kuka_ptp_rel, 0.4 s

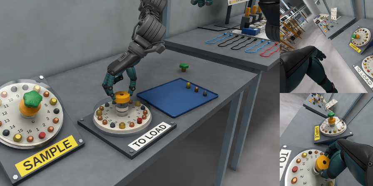R joints 18 24 -45 94 -6 -76 74, 535 -162 116, 3 3 -100, 89 -45 2, 41, tips 16 18 124, 24 75 125, 6 74 125, -10 43 56. L joints 27 -7 -20 122 -11 -115 15, 499 94 436, 0 0 -100, -100 0 0, 96, tips 15 12 123, 21 -106 124, 4 -106 125, -13 -107 122. Torso joints 562. Base. Camera 1038 378 507, -65 -60 -47, -68 73 1

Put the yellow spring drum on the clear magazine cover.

R: PTP_REL {A1 -0.27, A2 -0.43, A3 -0.21, A4 -1.58, A5 -0.61, A6 1.41, A7 0.47}
R: GRIP(26.3)
